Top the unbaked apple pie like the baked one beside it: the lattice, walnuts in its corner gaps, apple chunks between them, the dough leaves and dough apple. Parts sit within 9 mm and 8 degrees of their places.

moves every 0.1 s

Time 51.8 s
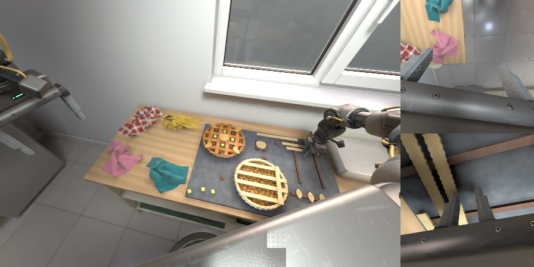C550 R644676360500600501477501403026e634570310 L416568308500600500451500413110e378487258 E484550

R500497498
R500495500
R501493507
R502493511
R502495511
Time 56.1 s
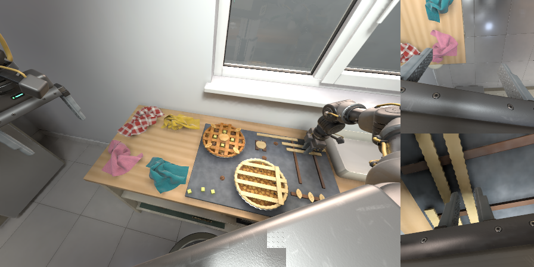C550 R645674364500600500478500402026e630571314 L416568308500600500451500413110e378487258 E484550

R500508500501500500497
R500507499
R500504499500500500500
hold
hold
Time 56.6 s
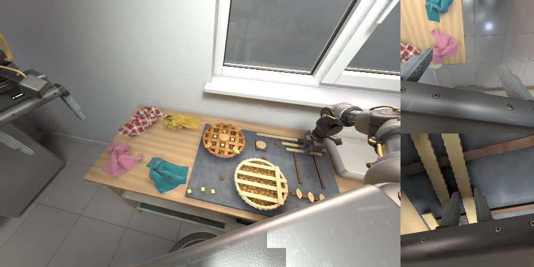C550 R645677364500600500479500402023e629573315 L416568308500600500451500413110e377487258 E484550

hold
R499500500500500500497
R500500500
R500500500500500500497
hold
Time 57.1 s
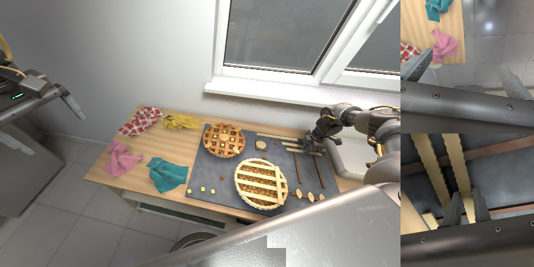C550 R645677364500600500479500402019e629573315 L416568308500600500451500413110e377487258 E484550

R500498500
R500496500500500500497
R500490500
R500481500
R500477500
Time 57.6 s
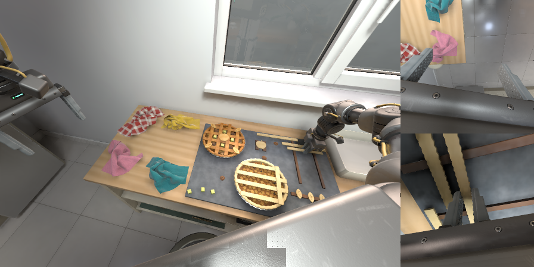C550 R645674364500600500479500402017e631570314 L416568308500600500451500413110e377487258 E484550

R500480499500500500497e508486496
R500487499e505489498
R500494500
hold
hold
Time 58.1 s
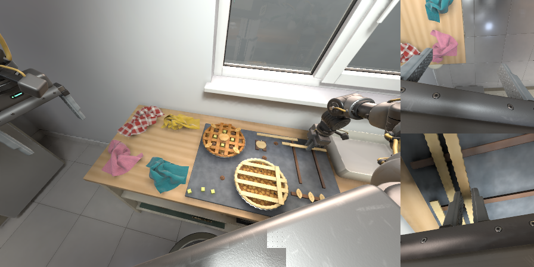C550 R645667364500600500479500402016e633565312 L416568308500600500451500413110e378487258 E484550

hold
R498495499500499500500
R494490497500497500500
R484487493500492500500
R471487487500486500500
